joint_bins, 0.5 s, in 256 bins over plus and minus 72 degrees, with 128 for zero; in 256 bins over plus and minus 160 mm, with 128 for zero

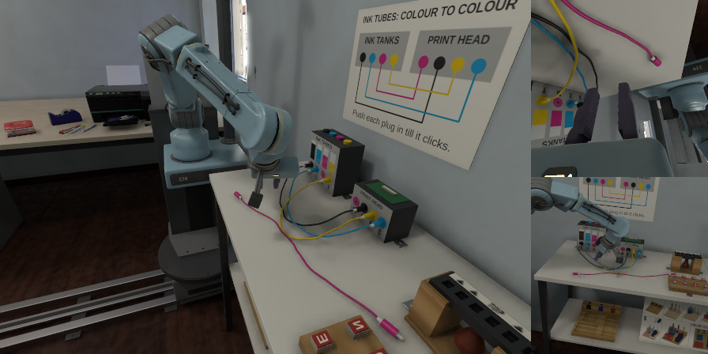R joints 11 51 38 80 -40 98 -168, 562 132 82, -48 15 -86, -28 -96 -1, 27. Torso joints 439. Camera 1091 -53 388, -84 30 -46, 33 94 2

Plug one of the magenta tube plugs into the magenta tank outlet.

153 139 169 149 84 139 123 94 128
